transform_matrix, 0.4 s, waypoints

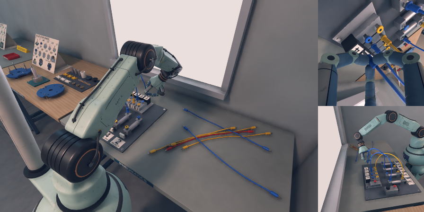R 565 205 119, -25 59 -77, -36 68 64, 10, tips 0 -13 131, 12 5 132, -13 5 132. Base. Camera -120 -369 693, 65 46 -60, 57 -82 -1
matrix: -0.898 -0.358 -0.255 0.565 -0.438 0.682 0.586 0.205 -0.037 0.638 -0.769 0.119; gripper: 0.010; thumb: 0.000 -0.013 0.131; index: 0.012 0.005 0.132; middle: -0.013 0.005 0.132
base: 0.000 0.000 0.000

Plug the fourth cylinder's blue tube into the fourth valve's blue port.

matrix: -0.884 -0.340 -0.321 0.540 -0.468 0.638 0.611 0.227 -0.003 0.691 -0.723 0.102; gripper: 0.000; thumb: 0.000 -0.012 0.131; index: -0.001 0.003 0.123; middle: 0.001 0.004 0.123
